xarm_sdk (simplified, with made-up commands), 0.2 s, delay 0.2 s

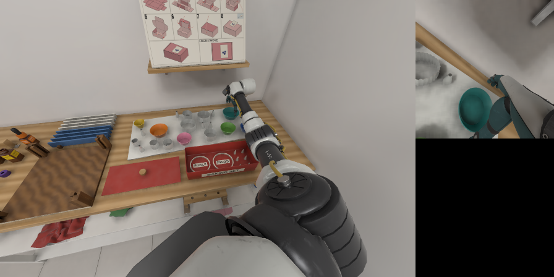R 540 -641 76, 0 0 -100, 89 -45 0, 96, tips 15 -24 117, 21 117 117, 4 118 118, -13 119 114, -28 115 94. Base. Camera 68 -56 608, 51 -43 -75, -63 -78 2
arm.set_servo_cartesian([540.1, -640.7, 76.5, -180.0, 0.0, 63.4])
arm.set_gripper_position(850)
arm.move_thumb(15.1, -23.6, 116.7)
arm.move_index(21.0, 117.2, 116.8)
arm.move_middle(3.9, 117.8, 118.4)
arm.move_ring(-12.6, 119.0, 114.0)
arm.move_little(-28.0, 115.5, 93.8)
base.move(0.0, 0.0, 0.0)

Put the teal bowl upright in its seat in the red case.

arm.set_servo_cartesian([539.9, -640.9, 67.2, -180.2, 0.0, 63.1])
arm.move_thumb(15.1, -24.5, 116.4)
arm.move_index(21.0, 116.9, 116.9)
arm.move_middle(3.9, 117.9, 118.5)
arm.move_ring(-12.7, 119.0, 114.1)
arm.move_little(-27.8, 115.9, 93.6)
base.move(0.0, 0.2, 0.0)
